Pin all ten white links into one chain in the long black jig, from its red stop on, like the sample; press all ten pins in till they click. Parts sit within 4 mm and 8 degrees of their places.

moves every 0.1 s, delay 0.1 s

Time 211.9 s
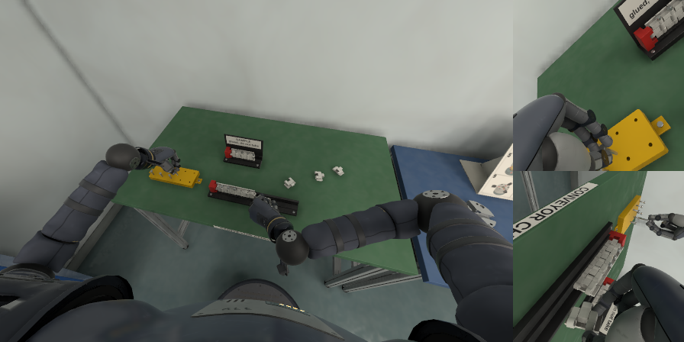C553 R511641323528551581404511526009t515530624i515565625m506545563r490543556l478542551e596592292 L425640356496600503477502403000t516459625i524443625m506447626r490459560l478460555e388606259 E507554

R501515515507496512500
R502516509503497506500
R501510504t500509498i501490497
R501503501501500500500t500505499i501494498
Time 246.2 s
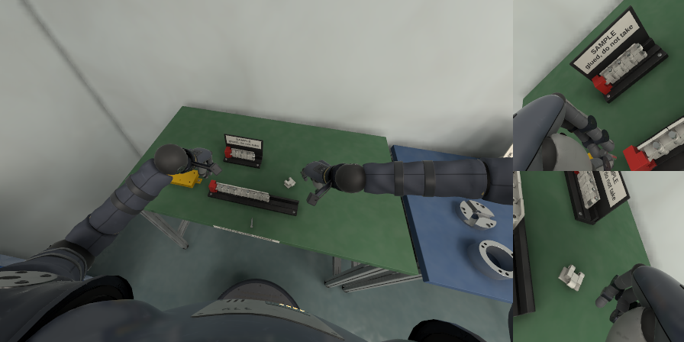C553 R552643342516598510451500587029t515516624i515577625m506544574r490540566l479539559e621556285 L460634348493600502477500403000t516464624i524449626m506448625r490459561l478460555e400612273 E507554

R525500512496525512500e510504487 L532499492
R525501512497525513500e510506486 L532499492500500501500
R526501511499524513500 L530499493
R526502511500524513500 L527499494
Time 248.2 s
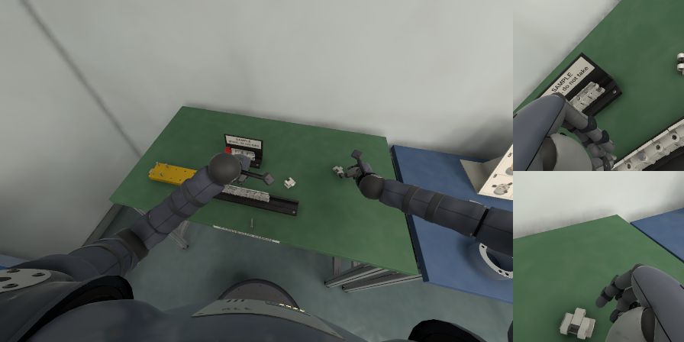C553 R592654364469581550584499554029t515516624i515577625m506544574r490540566l479539559e626579267 L489633341491600502477500403000t516464624i524449626m506448625r490459561l478460555e424620282 E507554

R500500500
R499502501t500506500i500496500 L499502499500500499500
R498505503 L499505496499500498500
R497508504t500506500i500495500 L500508494499500498500
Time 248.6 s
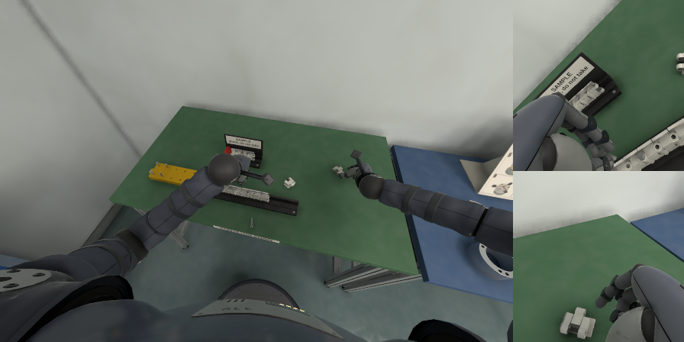C553 R592654364469581550584499554026t515519625i515575625m506544574r490540566l479539559e626579268 L489634341492600502477500403000t516464624i524449626m506448625r490459561l478460555e423620281 E507554

R497509505t500505500i500496500 L500509495499500498500
R497509505t500504500i500496500e494503508 L499509496499500498500
R498506504t500504500i500496500 L499507498
R499503502t500504500i500496500 L499505500
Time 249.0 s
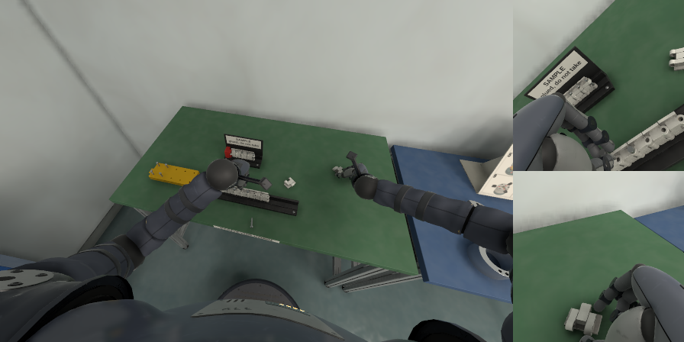C553 R591658366469581550584499554017t515525625i515570625m506544574r490540566l479539559e624582270 L489638339495600500477499403000t516464624i524449626m506448625r490459561l478460555e422621278 E507554

Rt500505500i500496500 L499504500
Rt500505500i500496500 L499503500
R500500500t500502500i500495500 L499503501
Rt500499500i500495500 L499502501
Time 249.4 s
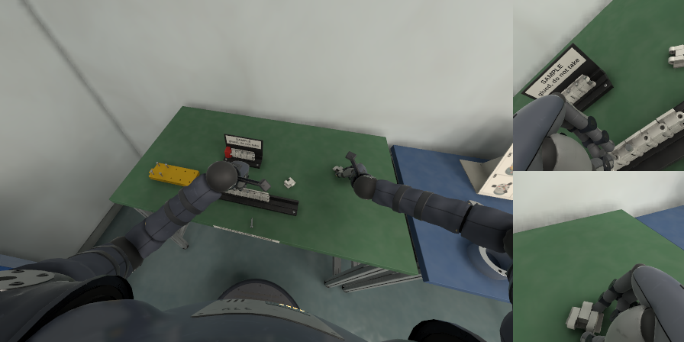C553 R590658366469581550584499554012t515529625i515567626m506544574r490540566l479539559e623582271 L489639339495600500477499403000t516464624i524449626m506448625r490459561l478460555e421621277 E507554

Rt500502499i500498499 L499502501
Rt500508498i500496499 L500502500
Rt501513497i501492498m500500497r500500497l500500498 L500502500
Rt501514496i501489497l501500497 L500502500
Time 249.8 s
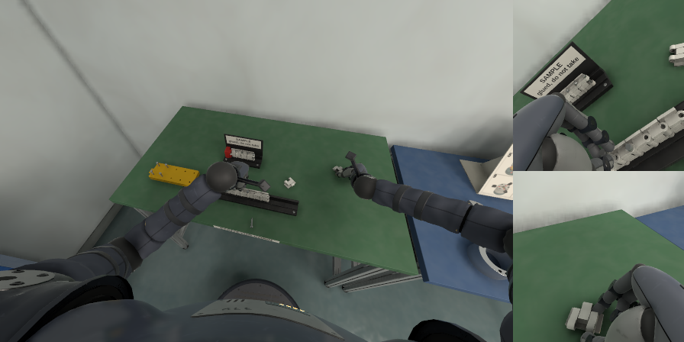C553 R590658367469581550584499554011t515529624i515566625m506544574r490540566l479539559e623582271 L489640339495600500477499403000t516464624i524449626m506448625r490459561l478460555e421622277 E507554

Rm500500497r500500497 L500503500
Rt500508498i501492498m500500497r500500497l501501497
Rt500504499i501495499m500500497
Rm500500497r500500497l500500498
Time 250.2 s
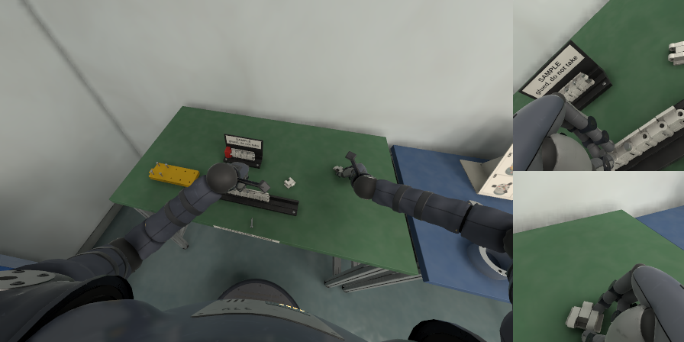C553 R590658367469581550584499554009t515531624i515566625m506544570r490540561l479540556e623582271 L489641339495600500477499403000t516464624i524449626m506448625r490459561l478460555e421622276 E507554

Rt500505499m500500497r500501498l500501498
hold
R499498500 L500501500
R499495500
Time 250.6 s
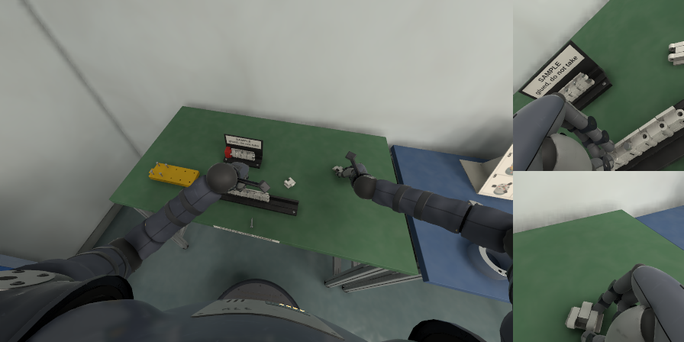C553 R590658366469581550584499554010t515530624i516566626m506544566r490541559l479541553e623582271 L489641339495600500477499403000t516464624i524449626m506448625r490459561l478460555e421622276 E507554

R500488500 L500502500
R500480500 L500502500
R500480500 L500502500
R500489500
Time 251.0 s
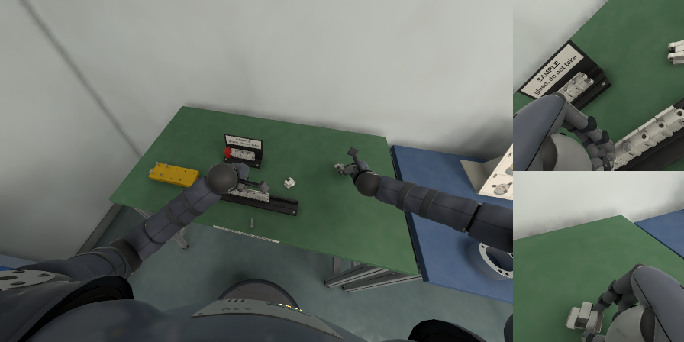C553 R590652366469581550584499554010t515530624i516566626m506544566r490541559l479541553e625580270 L489642339495600500477499403000t516464624i524449626m506448625r490459561l478460555e420622276 E507554

hold
R500500501
hold
R499495500500498498500 Lt500498500i500501500m500501500
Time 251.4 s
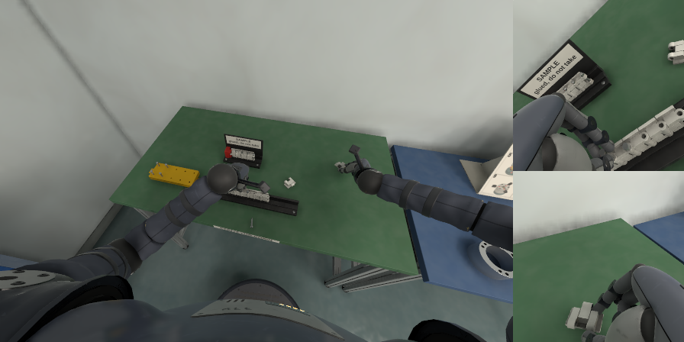C553 R590651366469581550584499554010t515530624i516566626m506544566r490541559l479541553e626579270 L489642339495600500477499403000t516464624i524449626m506448625r490459561l478460555e420622276 E507554

R498486499499495496500 L500501499t501500500i500499500m500500501
R492481495499490492500 Lt500502500i500499500m500498500
R484483491498484487500e505486500 Lt500503500i500497500m500497500
R477488488498480483500e503487503 Lt500504500i501495500m500495500
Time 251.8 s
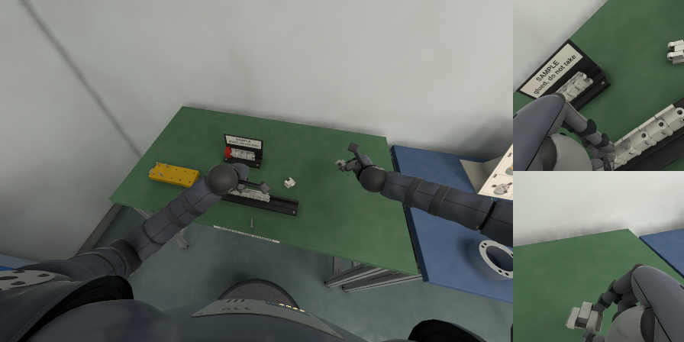C553 R588646365471584545578493563010t515530624i516566626m506544566r490541559l479541553e627576269 L489643339495600500477499403002t516466624i524451625m506447625r490459561l478460555e420622276 E507554

R475491486499478481500 Lt500507500i502485500m500489500r500500501l500500501
R474494484499477481500 Lt500508500i501481500m500487500r500500502l500500502
R474495484499477481500 Lt500504500i500485500m500490500
R473496484500477482500 Li499492499r500500502l500500502
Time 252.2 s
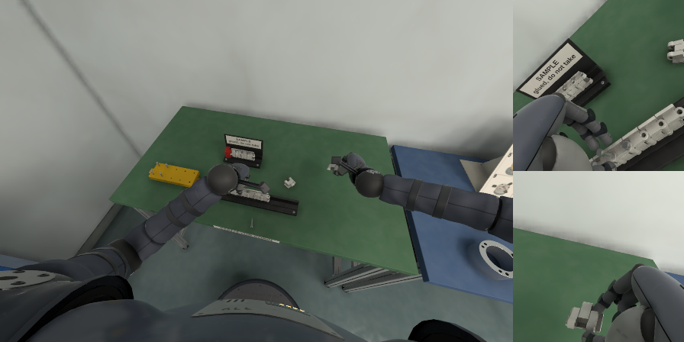C553 R578642358483592536549476584010t515530624i516566626m506544566r490541559l479541553e628572270 L489643339495600500477499403023t515473624i525437626m506435625r490459562l478460557e420622276 E507554

R472497484501477482500e498494506 Lr500500502
R473497484502478481500e497494508
R473498484503478481500e497495508 Lr500500502l501500501
R473499483503478481500
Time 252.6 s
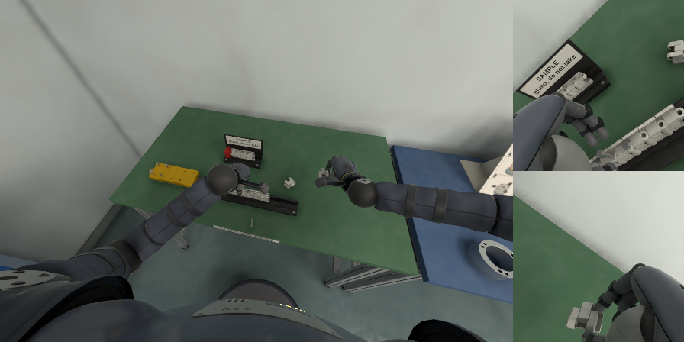C553 R567641351498594534510466594010t515530624i516566626m506544566r490541559l479541553e627569272 L489643339495600500477499403026t516473624i524432625m506432625r490459564l478460558e420622276 E507554

R473500483504478481500
R473500483504478482500 Ll500501501
R473501483505478482500 Lt499500500
R474501483506478481500e492499512
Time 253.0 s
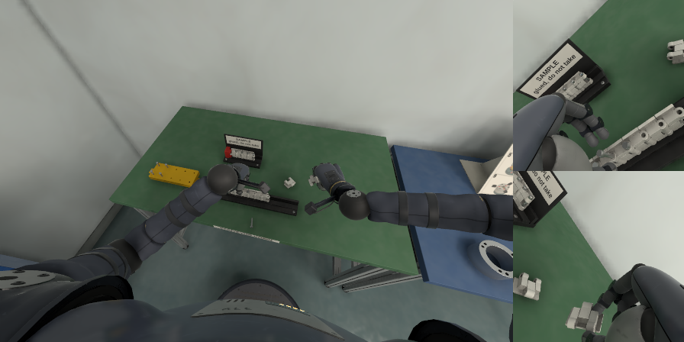C553 R555641344511590541469464588010t515530624i516566626m506544566r490541559l479541553e625569276 L489643339495600500477499403026t516473624i524432625m506432625r490459566l479461559e420622276 E507554

R473501482507478481500e492498513
R473500481508478482500e490501512
R473501480509479483500e489502513
R473501480510479483500e491507509
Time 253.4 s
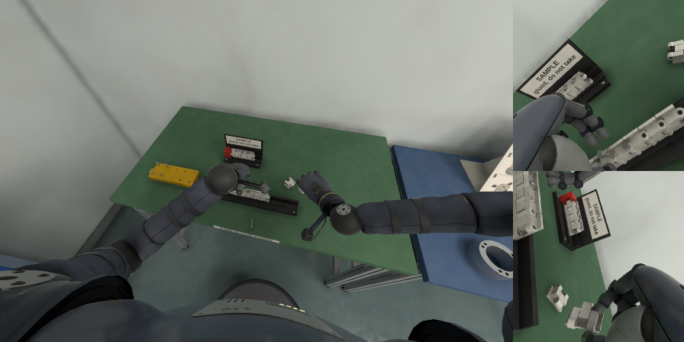C553 R544641337520580557434468568010t515530624i516566626m506544566r490541559l479541553e622569281 L489642339495600500477499403026t515473624i524432625m506432625r490459566l479461560e420622276 E507554

R473501481510479483500e491512505
R473501480511479483500t501506499i500494498m500500501l500500501e491515503
R473502480513479483500t501507499i500493498m500501500l500499500e491516503
R475505483513481485500t502508498i501491498m500500499r500501499l500500499e491518501
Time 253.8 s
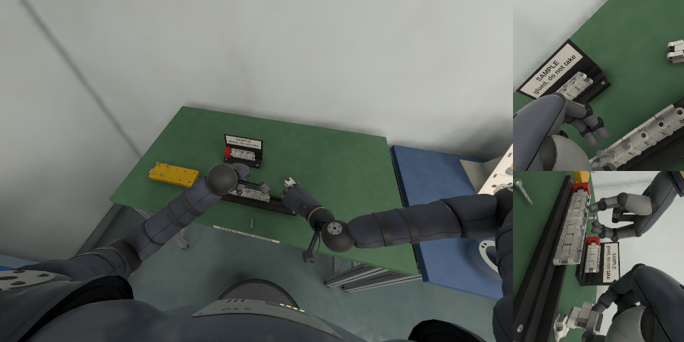C553 R532640329518564575410480539010t515530624i515566625m506544566r490541559l479541554e617573284 L489643339495600500477499403026t515473624i524432625m506432625r490459566l479461560e420622276 E507554

R479510488512483487500t501510498m500500498r500501498e492519499
R486514495509487490500t500508498m500500498l500501498e493515499
R495517501506492495500t500505499i501495499l500501499e495509500
R500513504503496498500m500500501r500500501l500500501e496505500
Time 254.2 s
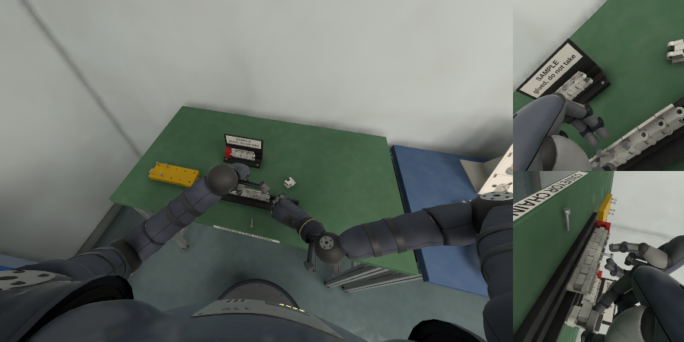C553 R524644326510549587401493515009t516531625i515566626m507544564r490542557l478541552e614581284 L489642339495600500477499403026t515473624i524432625m506432625r490459566l479461560e420622276 E507554

R501507502
Ri500494498m500500502 L500500500
hold
hold
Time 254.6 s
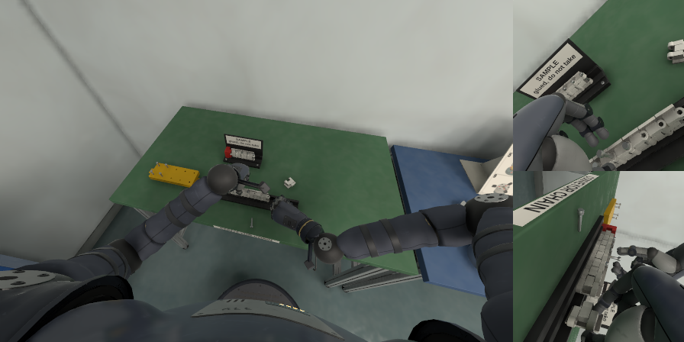C553 R524647327508547588401493513010t516530625i515566625m507544566r490542558l478541553e613582284 L489643339495600500477499403026t515473624i524432625m506432625r490459566l479461560e420622276 E507554

R501500502502499498500 L500494500
R501500503505498496500e501505496 L500489499
R501500505504499497500 L500488496501500499500
R502501505e502505494 L500491493
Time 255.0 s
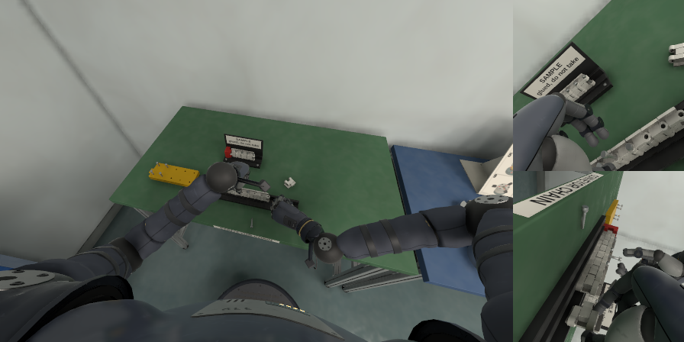C553 R525647328509543590401496511010t516530625i515566625m507544566r490542559l478541553e613583284 L489640339495600500477499403026t515473624i524432625m506432625r490459566l479461560e421622276 E507554

R501502504 L500495489501500500500
R501504501t499505499i501494499r500500501 L501500486502500500500
R500505500 L501505490
R500505500498500500500 L500508496
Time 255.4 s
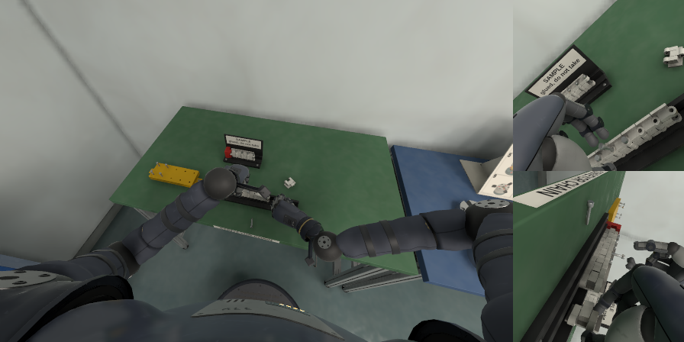C553 R525648329509543590401497512010t516530625i515566625m507544566r490542559l478541553e613584282 L489638334496600503477502403026t515473624i524432625m506432625r490459566l479461560e420622274 E507554

R500504501496500501500 L500508500
R500502502495500501500 L500508501
L499510500
L499511500
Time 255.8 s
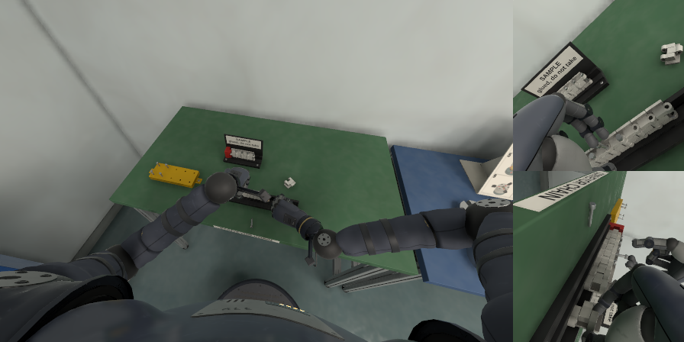C553 R525650329509548588401496512010t515530625i515566625m507544566r490542559l478541553e613584283 L489641334496600503477503403025t515473624i524432625m506435623r490459566l479461560e419623273 E507554

L499511500m501497502
L499511499
R500501500 L499512499m501495504
L499513499m500493505
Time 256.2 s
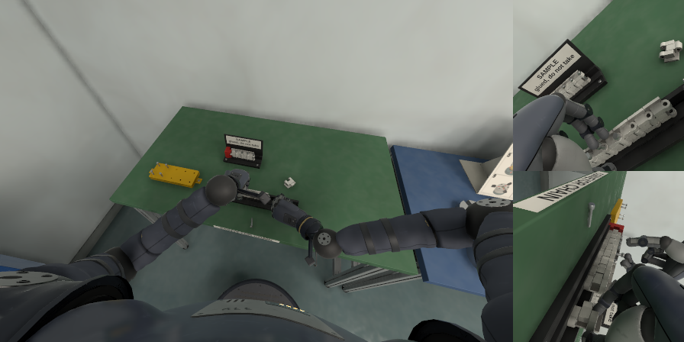C553 R525650330509548588401496512010t515530625i515566625m507544566r490542559l478541553e613584283 L489643334496600504477503403024t515473625i524432625m506438622r490459566l479461560e419623271 E507554

L499513499m500490506
L499510500m500490506
L499503500i500501500m500490504
L499497500e498498505
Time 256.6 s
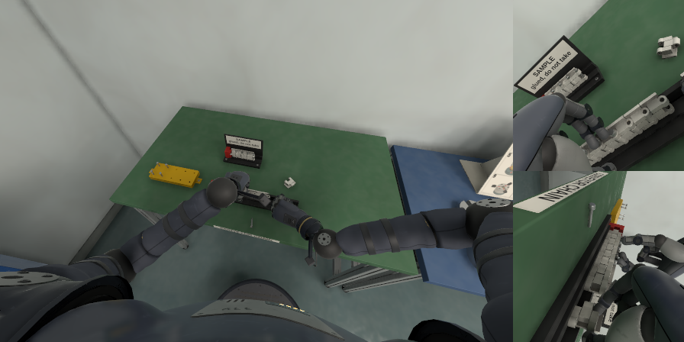C553 R525650329509548588401496512010t515530625i515566625m507544566r490542559l478541553e614584283 L489645334496600504477503403025t515473625i524432625m506436625r490459566l479461560e418623270 E507554

L499490501i500501501m501490504
L498484503
L494484504m500501499
L485487507m499506497
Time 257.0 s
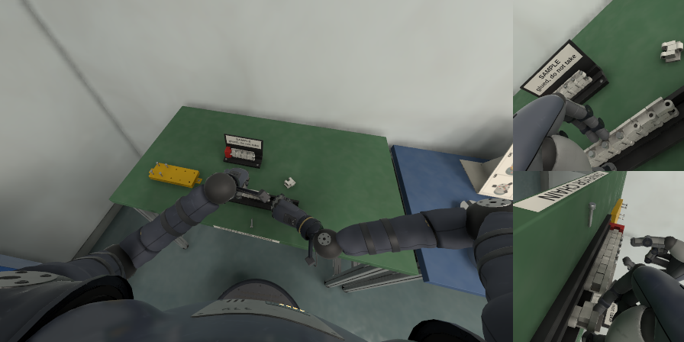C553 R525650329509548587401496512010t515530625i515566625m507544566r490542559l478541553e614584282 L488641334496600503477502403029t515473625i524433626m507426629r490459566l479461560e418622272 E507554

L470493514
L456499520i500500499m500504498
L449502523
L447503524
